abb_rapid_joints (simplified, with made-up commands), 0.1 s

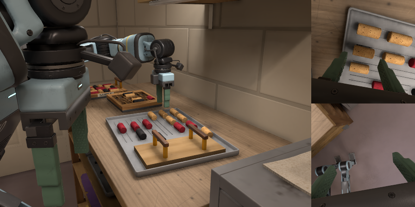R joints 144 73 -80 119 -70 112 -130, 403 -364 192, 0 0 -100, 0 -100 0, 110. L joints 135 53 -96 94 -84 91 -119, 560 318 68, 0 0 -100, 34 -94 0, 60. Torso joints 276. Base. Camera 509 -666 369, 2 95 -30, 100 -3 -2
T_ROB_R: MoveAbsJ [144.3,73.3,-79.7,119.2,-70.2,111.8,-129.7], v10, fine, tool0;
T_ROB_R: g_MoveTo 110.0;
T_ROB_L: MoveAbsJ [134.8,52.6,-96.0,94.1,-84.1,91.1,-118.9], v10, fine, tool0;
T_ROB_L: g_MoveTo 60.2;
Set_torso [275.7];
Set_base [0.0,0.0,0.0];

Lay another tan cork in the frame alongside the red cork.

T_ROB_L: MoveAbsJ [134.6,52.6,-96.0,94.2,-84.2,90.8,-118.9], v10, fine, tool0;
Set_base [-0.1,-0.1,0.0];
